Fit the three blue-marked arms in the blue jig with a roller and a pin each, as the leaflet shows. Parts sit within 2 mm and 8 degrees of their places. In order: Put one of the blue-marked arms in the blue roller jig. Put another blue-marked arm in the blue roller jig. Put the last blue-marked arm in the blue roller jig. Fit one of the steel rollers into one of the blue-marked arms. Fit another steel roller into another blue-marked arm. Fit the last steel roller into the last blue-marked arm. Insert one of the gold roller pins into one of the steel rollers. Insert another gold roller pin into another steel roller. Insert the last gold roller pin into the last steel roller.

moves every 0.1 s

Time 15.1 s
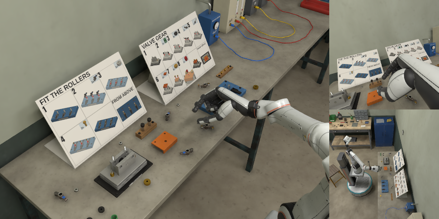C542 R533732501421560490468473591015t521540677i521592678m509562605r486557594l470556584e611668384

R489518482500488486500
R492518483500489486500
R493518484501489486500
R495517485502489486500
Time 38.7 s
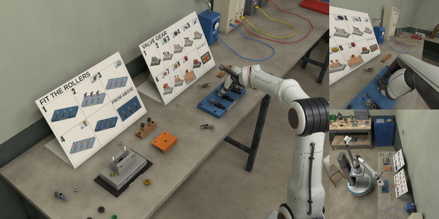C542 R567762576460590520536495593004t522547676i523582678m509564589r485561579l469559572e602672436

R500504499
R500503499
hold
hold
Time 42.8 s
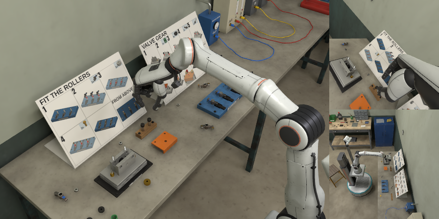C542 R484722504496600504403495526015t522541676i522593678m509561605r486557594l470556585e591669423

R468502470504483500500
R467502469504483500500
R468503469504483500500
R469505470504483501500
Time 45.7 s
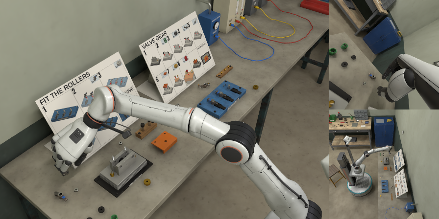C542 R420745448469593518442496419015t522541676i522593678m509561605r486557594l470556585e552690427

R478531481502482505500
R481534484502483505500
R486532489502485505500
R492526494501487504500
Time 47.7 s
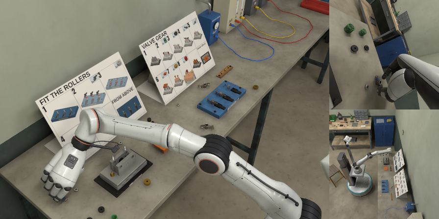C542 R409767440455589507476496403015t522541676i522593678m509561605r486557594l470556585e538707431

R501504500
R502504500
R502504500
R501503501
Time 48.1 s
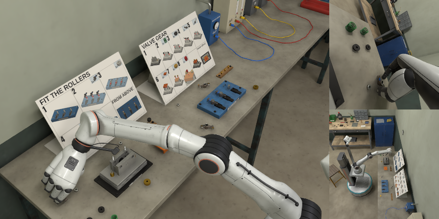C542 R409769440455589507476496403015t522541676i522593678m509561605r486557594l470556585e538707431

R501502500
hold
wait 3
Rt500502501i500497500
Rt500504501i500494500
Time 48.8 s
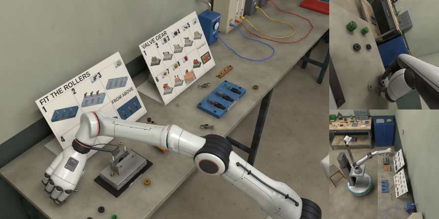C542 R409770440455589507476496403015t521541676i522592678m509561605r486557594l470556585e538707431

Rt500505500
Rt500506500i500494500
Rt501506500i501494500
Rt501505500i501494500
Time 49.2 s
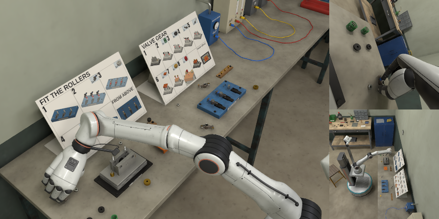C542 R409770440455589507476496403005t520547677i522585679m509561605r486557594l470556585e538707431

Rt501506500i501494500
Rt501504499i500496499
Rt502508497i501493497m500500497r500501497l500500497
Rt502509497i501492497m500500495r500500496l501500496
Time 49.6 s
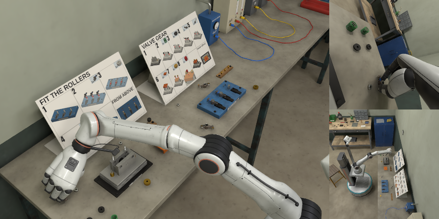C542 R409770440455589507476496403003t520548677i522583679m509562605r486557593l470556584e538707431

Rt502507498i501494498r500500496
Rt501504499i500496499m500500495r500500496l501501496
Rm500500496r500501496
R501497500l500501497
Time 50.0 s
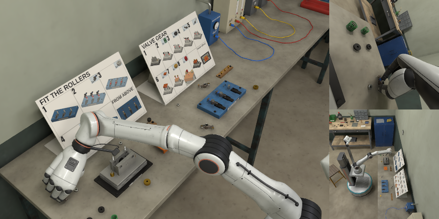C542 R409770440455589507476496403003t520548677i522583679m509562598r486557588l470557579e538707431

R501494501t501505499m500500498r499501498
R501489501
R502485500500501500500
R504477501500506500500
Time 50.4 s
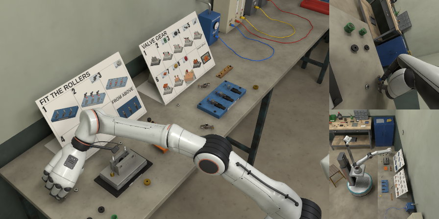C542 R409766440455589507475496403004t521548677i522583679m509562597r486558586l470557577e538707431

R506470503500512500500
R512461508500516500500
R518458513500517500500
R523459518500518501500t501507498i501494498m500500499r500501499
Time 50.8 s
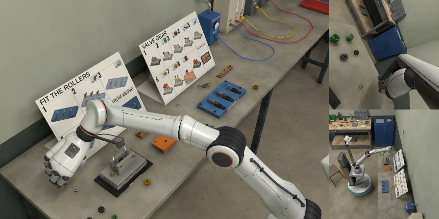C542 R413751444458589517455495411004t521548677i522583679m509562597r486558586l470557577e548693427

R526464522500518500500m500501497r500502498l500501498
R529469524501517500500t501508498i501493498m500501496r500501497
R531472526501517500500t501509498i501492498m500500496r500501497l500501497
R533475527501518500500m500500496r500501497l500501497
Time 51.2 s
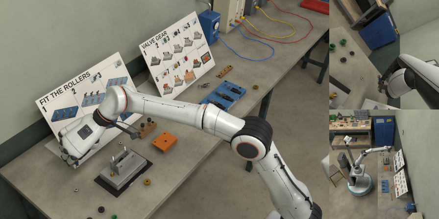C542 R426737455464589527432495427003t521548677i522583678m509563593r486559583l469558575e563680424

R533478528501518500500t501508498r500501497
R533480529501518499500m500501497r499501497
R534482530500517499500
R534485530500517499500
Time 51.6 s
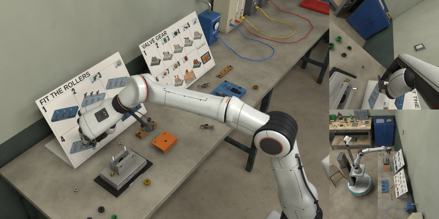C542 R441729468472589536415494448004t521548677i522583679m509564589r485560580l469559573e577673420

R536486531501518499500
R536487531501518499500
R535488531501518499500
R535489531501518499500
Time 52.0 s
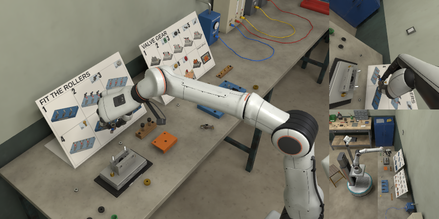C542 R457724482483589542404494473004t521548677i522583679m509564589r485560580l469559573e587669416

R535490532501518499500
R535492533501518499500
R535493533501518499500
R535494532501518499500
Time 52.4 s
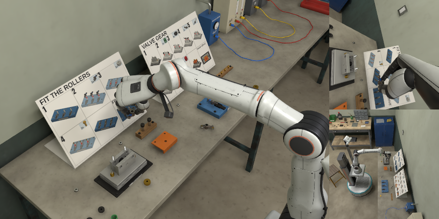C542 R473720497495590544400494500004t521548677i522583679m509564589r485560580l469559573e594667414

R535494533502518499500
R536496534502518498500
R535496533501518498500
R536497534501518499500
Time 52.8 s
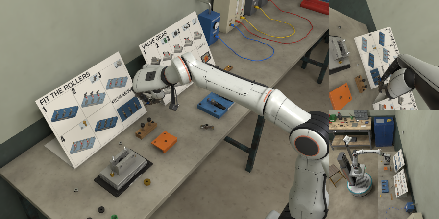C542 R489719511508589544404495527004t521548677i522583679m509564589r485560580l469559573e597667413

R536498534501518499500
R536499534501518499500
R536500534501519499500
R535501534501518498500
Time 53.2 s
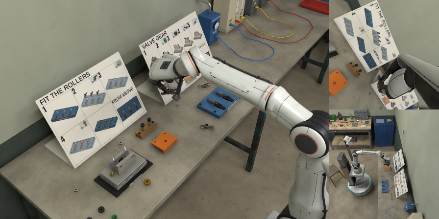C542 R505718526519590540415494552004t521548677i522583679m509564589r485560580l469559573e597667414

R535502534501518498500
R536503535501518499500
R536503535501518499500
R535505534501518498500
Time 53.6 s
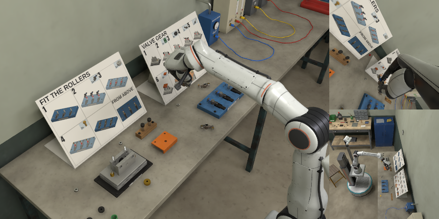C542 R521720541529590533432495573004t521548677i522583679m509564589r485560580l469559573e595668419

R535505534501518498500
R535507534501518499500
R536508534501518499500
R536510534501518498500
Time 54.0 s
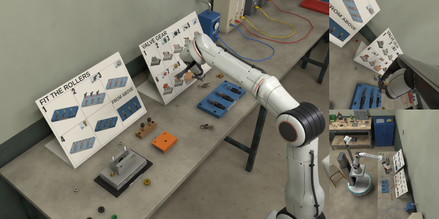C542 R538723555537590524455495589004t521548677i522583679m509564589r485560580l469559573e592670427

R535510534501518498500
R535512534501518499500
R533513532501517499500t500508498r500501499l501500499
R520509519500510499500
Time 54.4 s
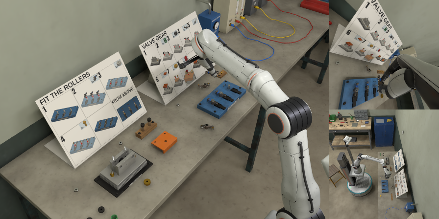C542 R553728569543590513481495598004t521548677i522583679m509564589r485560580l469559573e588675439

hold
R500498499501500498500
Rt500505499i501494498m500500501r500500501l501500501
Rt500504499i501495498m500499503r500499503l501499503
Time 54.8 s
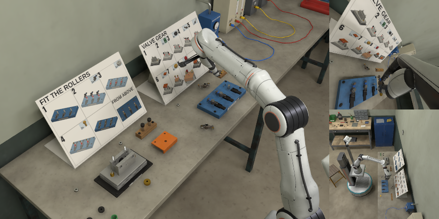C542 R555729570544589512483496598004t520548677i522583679m509564589r486561579l469559572e587676441

Rm500499505r500499504l501499504
Ri501496499m500499505r500499504l501499504
R500500499r500499503
R500500498
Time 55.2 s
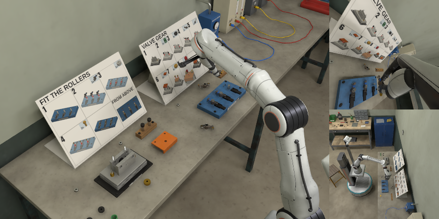C542 R554729570544589512483496598004t520548677i523583679m509563595r486559584l469558577e587676441

hold
hold
Rt501504499m500499501r500500501l501499501
hold
R508504507500504500500
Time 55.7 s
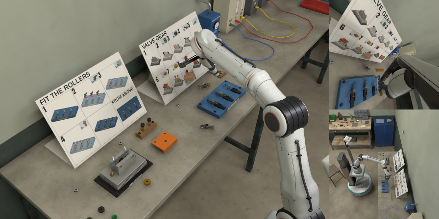C542 R554729570544589512483496598004t520548677i523583679m509562596r486559586l470557578e587676441

R522511520500512500500
R531520529500517500500
R532523531500518500500
R530527528501518500500t501506498i500495498
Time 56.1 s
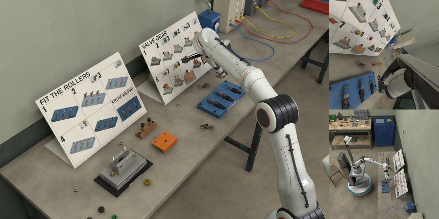C542 R566737581545589501505496600003t520548677i523583679m509562596r486559586l470557578e584684453

R528532525501517500500i500494498m500501499r500500499l500501499
R522533520501516499500t501507498i500493498m500501498r500501498l500501498
R514530513501515499500t501508498i501493498m500501497r500501497l500501497
R507523507501513499500i501492498m500501496r500501496l500501497
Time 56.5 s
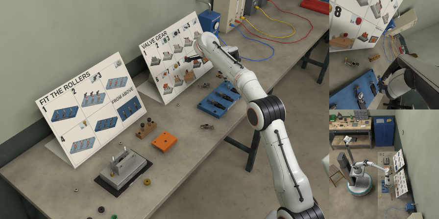C542 R575751589544589490530496595004t520548677i522583678m509563594r486560584l469558576e581697467

R503515503500509499500m500501496l500501497
R501508500500506499500r499501497
R500504499500505499500m500500498
Rt501506499i501495498
